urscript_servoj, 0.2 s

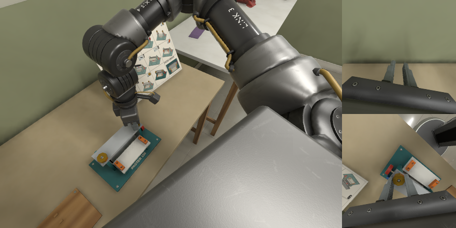R joints 108 15 -111 122 -68 7 127, 420 -111 927, 0 0 -100, -93 37 0, 29. L joints 110 65 -122 117 -35 -42 -50, 616 422 990, 81 7 -58, 9 -100 0, 21. Torso joints 705. Base. Camera 109 -42 1391, 47 -35 -81, -59 -80 0
servoj([1.8900, 0.2640, -1.9293, 2.1322, -1.1814, 0.1236, 2.2194]) # right
rq_move(188) # right
servoj([1.9151, 1.1397, -2.1360, 2.0497, -0.6081, -0.7254, -0.8757]) # left
rq_move(207) # left
set_torso([0.705])
set_base([0.000, 0.000, 0.0000])

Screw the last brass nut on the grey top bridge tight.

servoj([1.8824, 0.2622, -1.9156, 2.1291, -1.2012, 0.1216, 2.6999]) # right
rq_move(253) # right
servoj([1.9166, 1.1394, -2.1356, 2.0491, -0.6101, -0.7237, -0.8745]) # left
set_base([0.000, 0.000, -0.0005])
